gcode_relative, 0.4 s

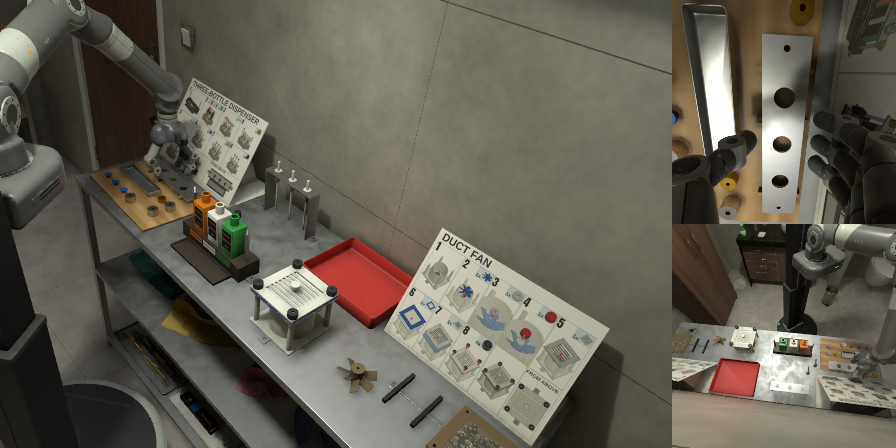R 695 -104 55, 0 0 -100, 76 -65 0, 64, tips 0 -45 176, 30 42 178, 0 42 178, -30 43 178. Base. Camera -779 -708 978, 82 2 -57, 11 -99 13

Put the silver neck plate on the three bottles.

G91 G1 X-0.7 Y0.0 Z-19.3 A0.0 B0.0 C0.0 S64.6
